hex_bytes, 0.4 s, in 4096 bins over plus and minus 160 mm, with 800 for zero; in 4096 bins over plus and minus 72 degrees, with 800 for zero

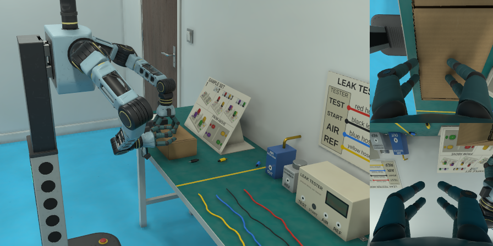R -54 658 1584, 91 -7 40, -40 0 91, 23, tips 19 -20 131, 19 20 131, -19 20 131, -19 -20 131. L -87 731 1789, -2 100 -1, 91 3 40, 53, tips 19 37 131, 19 -33 131, -19 -33 131, -19 37 131. Base. Camera 831, 0 36 93, 100 -1 0

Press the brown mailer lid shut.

800800800800800800CAF8008008008008008008008008008008008007FD7F880D8098038006838008328008007B88038007B780480084D7FE800800800
